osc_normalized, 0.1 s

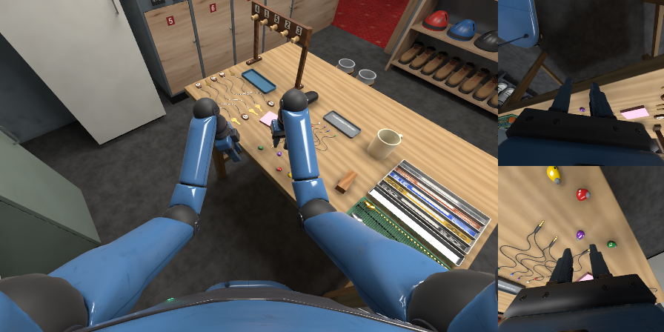R 632 -127 59, 18 2 -98, -13 99 0, 33. L 589 40 48, 2 -35 -94, 100 -1 2, 35. Camera 102 -1 686, 56 -1 -83, -1 -100 0

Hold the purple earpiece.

[-0.005, -0.001, -0.057, 0.001, 0.030, -0.111, 0.30, 0.000, 0.000, 0.000, 0.000, 0.000, 0.000, 0.26]
